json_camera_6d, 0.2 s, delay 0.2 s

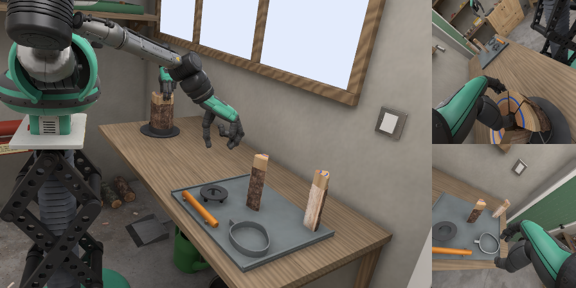R 10 -3 918, -9 93 37, 98 2 20, 42, tips 15 18 125, 24 75 126, 7 75 125, -10 40 66, -21 39 60. L -246 -229 1664, -10 92 38, -42 -39 82, 50, tips 15 -14 124, 24 -79 125, 7 -80 125, -10 -41 57, -22 -41 52. Base. Camera 643, 11 -92 -38
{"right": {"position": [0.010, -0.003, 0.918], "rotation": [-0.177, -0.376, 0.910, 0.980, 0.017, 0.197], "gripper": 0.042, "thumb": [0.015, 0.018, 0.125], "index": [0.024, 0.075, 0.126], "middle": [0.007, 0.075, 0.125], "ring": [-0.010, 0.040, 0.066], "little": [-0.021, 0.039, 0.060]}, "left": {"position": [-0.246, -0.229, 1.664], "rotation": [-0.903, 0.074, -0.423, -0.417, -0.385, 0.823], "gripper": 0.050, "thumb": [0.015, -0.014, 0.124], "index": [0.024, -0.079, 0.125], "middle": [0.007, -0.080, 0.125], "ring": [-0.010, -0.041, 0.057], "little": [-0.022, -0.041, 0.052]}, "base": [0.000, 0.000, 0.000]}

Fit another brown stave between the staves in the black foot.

{"right": {"position": [0.010, -0.003, 0.918], "rotation": [-0.177, -0.376, 0.910, 0.980, 0.016, 0.197], "gripper": 0.042, "thumb": [0.015, 0.018, 0.125], "index": [0.024, 0.075, 0.126], "middle": [0.007, 0.075, 0.125], "ring": [-0.010, 0.040, 0.065], "little": [-0.021, 0.039, 0.059]}, "left": {"position": [-0.242, -0.256, 1.649], "rotation": [-0.903, 0.075, -0.422, -0.417, -0.385, 0.823], "gripper": 0.036, "thumb": [0.016, -0.033, 0.121], "index": [0.023, -0.069, 0.124], "middle": [0.006, -0.069, 0.123], "ring": [-0.010, -0.042, 0.056], "little": [-0.021, -0.042, 0.051]}, "base": [0.000, 0.000, 0.000]}
